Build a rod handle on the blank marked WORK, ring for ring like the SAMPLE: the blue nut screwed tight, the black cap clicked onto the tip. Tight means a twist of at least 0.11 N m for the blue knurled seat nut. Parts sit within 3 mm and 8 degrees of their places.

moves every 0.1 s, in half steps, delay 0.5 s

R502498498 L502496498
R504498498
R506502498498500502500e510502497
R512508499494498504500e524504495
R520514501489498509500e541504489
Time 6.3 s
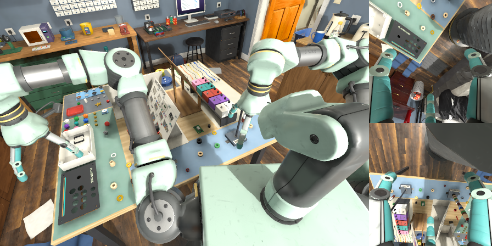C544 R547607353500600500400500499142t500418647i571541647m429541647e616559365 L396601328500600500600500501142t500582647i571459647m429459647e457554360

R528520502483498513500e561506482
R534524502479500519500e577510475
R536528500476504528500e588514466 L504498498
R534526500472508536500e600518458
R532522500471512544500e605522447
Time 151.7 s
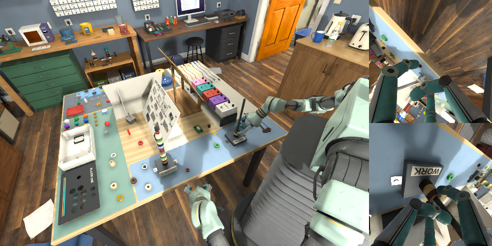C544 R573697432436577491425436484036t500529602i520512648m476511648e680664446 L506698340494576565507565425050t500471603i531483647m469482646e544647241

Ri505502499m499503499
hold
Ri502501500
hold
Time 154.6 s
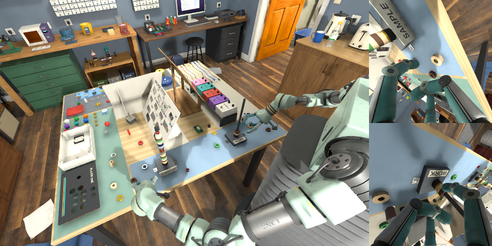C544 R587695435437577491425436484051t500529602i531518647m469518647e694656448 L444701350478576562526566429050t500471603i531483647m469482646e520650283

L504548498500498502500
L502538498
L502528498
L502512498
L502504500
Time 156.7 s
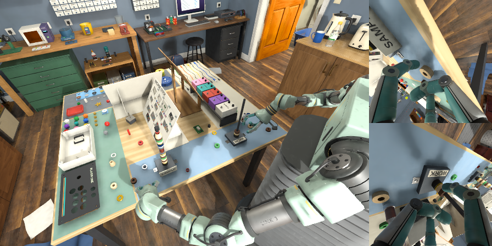C544 R587695435437577491425436484051t500529602i531518647m469518647e694656448 L444712350476575561526566429047t500471603i528484647m471483647e522654288

Li493503499m507504499
Li493503498m507503498
L504496500i492503498
Li491503497
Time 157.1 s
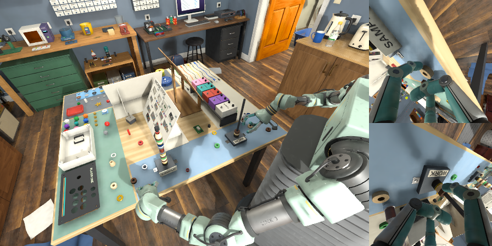C544 R587695435437577491425436484051t500529602i531518647m469518647e694656448 L444712350476575561526566429038t500471603i522487648m476486648e522654288

Li490502496
Li489502496
R502498502 L502494498
R509492515 L504478500
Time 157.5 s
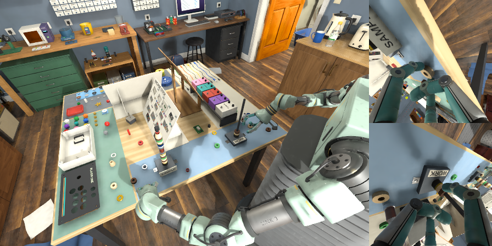C544 R587695435437577491425436484051t500529602i531518647m469518647e694656448 L444712350476575561526566429036t500471603i521489648m477488648e522654288

R518486533 L508458503
R529478552500500502500 L523438513500502500500
R538474570498500502500e540440526 L541428521500506500500
R547468585e546426527 L564424536500510500500
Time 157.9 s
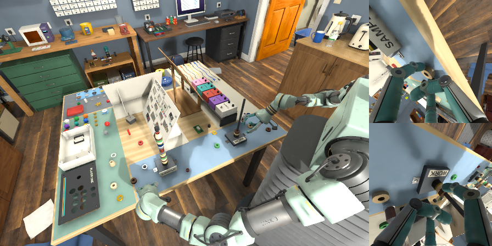C544 R587695435437577491425436484051t500529602i531518647m469518647e694656448 L444712350476575561526566429035t500471603i519490647m476489648e522654287

R552464597e546416529 L583424545500510500500
R555462607e542412527 L593424552500512500500
R551464611498500500500 L598424556500512498500
R541474616 L598424556502514498500
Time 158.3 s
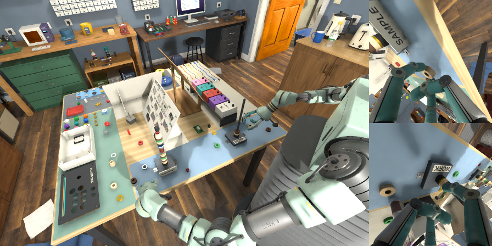C544 R590693441436577491425436484051t500529602i531518647m469518647e697652451 L446705352477575561526566429035t500471603i519490647m476489648e522653284

R525486619498500502500 L598424556502512498500e494492496
R499508618498500502500 L598424556502512500500e492492504
R475526610 L598424556500512500500e487490513
R452544595 L598424556500514500500e483486521
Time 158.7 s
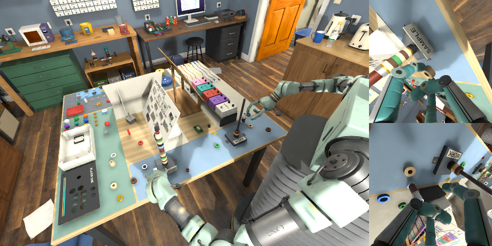C544 R600687460436576490425435484051t500529602i531518647m469518647e707634456 L462691361481576562521565427035t500471603i519490647m476489648e524651275

R441556580500500500500 L596426554500514498500
R438556562 L596424554500514498500
R443552550500500500500 L596424554500512500500
R454542537 L598424554500512500500
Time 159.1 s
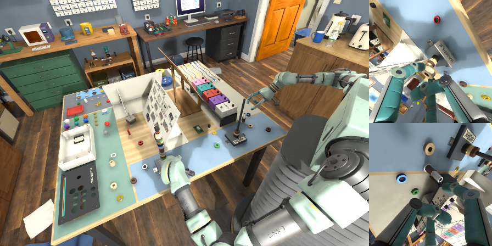C544 R601687481435576489426434485051t500529602i531518647m469518647e703634459 L478678371485575564516566426035t500471603i519490647m476489648e522649274

R466530526500502500500 L600424554502512500500
R479516515 L598422554500512500500e470476572
R490506505 L598424554500512498500e473476582
L596424554500512498500
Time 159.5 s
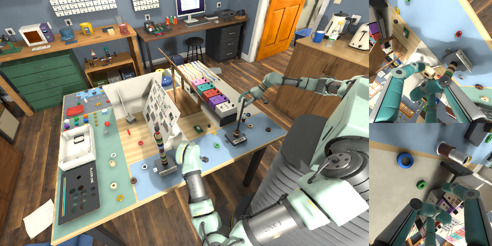C544 R592696492435575488426434486051t500529602i531518647m469518647e690643460 L493667380490576565511565425035t500471603i519490647m476489648e520647277

L598424556500514500500
L600426556500514500500
L600428558500514500500
L600436560500512500500e489450609
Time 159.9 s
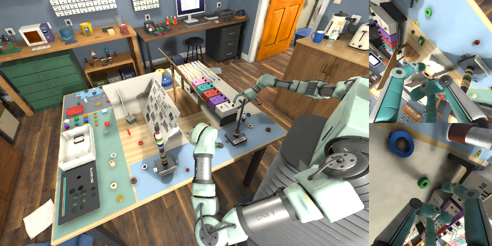C544 R586701497435575488426434486051t500529602i531518647m469518647e679648460 L512653391494575565505566425035t500471603i519490647m476489648e513641290

L602442564500512500500e499456616
L604452566500512500500
L606460568500512498500
L607470570502512498500e529472614
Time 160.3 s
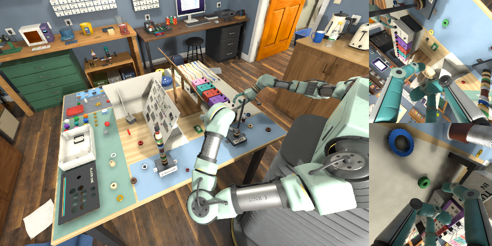C544 R586701497435575488426434486051t500529602i531518647m469518647e679648460 L526642399499576565500565424035t500471603i519490647m476489648e510636302

L605478570502512500500e539480614
L596486564502512500500e542492600
L582490555500510500500e541494586
L563494540500508500500
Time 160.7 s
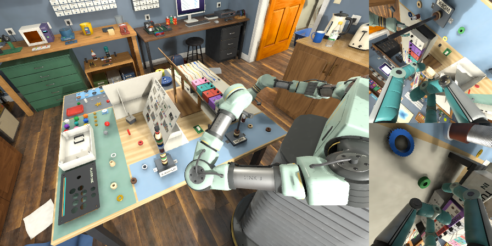C544 R586701497435575488426434486051t500529602i531518647m469518647e679648460 L544633411503576565495565424035t500471603i519490647m476489648e509627321

L544498527
L527502516502504500500
L515502509
L508504502
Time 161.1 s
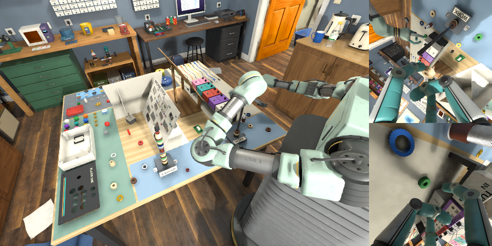C544 R586701497435575488426434486051t500529602i531518647m469518647e679648460 L563630424509576565489565425035t500471603i519490647m476489648e516621344

L504502500
L502504498
L502504498
L502504496
